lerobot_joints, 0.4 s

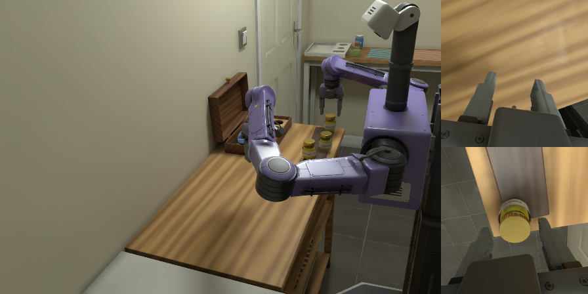R joints 113 119 82 123 -42 -135 -31, 290 -517 900, 0 0 -100, 100 -5 0, 63. L joints 94 37 104 109 -46 -119 76, 464 72 972, 13 -10 -99, -61 -80 0, 49. Torso joints 648. Base. Camera 103 1284 1642, 33 -83 -45, -94 -34 -7
{"right_j1.pos": 113.2, "right_j2.pos": 118.6, "right_j3.pos": 81.9, "right_j4.pos": 123.1, "right_j5.pos": -42.1, "right_j6.pos": -135.2, "right_j7.pos": -31.5, "right_grip.pos": 67, "left_j1.pos": 94.5, "left_j2.pos": 36.5, "left_j3.pos": 103.8, "left_j4.pos": 108.9, "left_j5.pos": -46.5, "left_j6.pos": -119.1, "left_j7.pos": 76.0, "left_grip.pos": 52, "t1.pos": 648.2, "forward.pos": 0.0, "left.pos": 0.0, "turn_left.pos": 0.0}

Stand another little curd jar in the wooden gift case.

{"right_j1.pos": 115.1, "right_j2.pos": 120.2, "right_j3.pos": 77.0, "right_j4.pos": 123.8, "right_j5.pos": -47.6, "right_j6.pos": -131.5, "right_j7.pos": -34.7, "right_grip.pos": 67, "left_j1.pos": 94.5, "left_j2.pos": 36.5, "left_j3.pos": 103.8, "left_j4.pos": 108.9, "left_j5.pos": -46.4, "left_j6.pos": -119.1, "left_j7.pos": 76.0, "left_grip.pos": 52, "t1.pos": 648.3, "forward.pos": 0.0, "left.pos": 0.0, "turn_left.pos": 0.0}
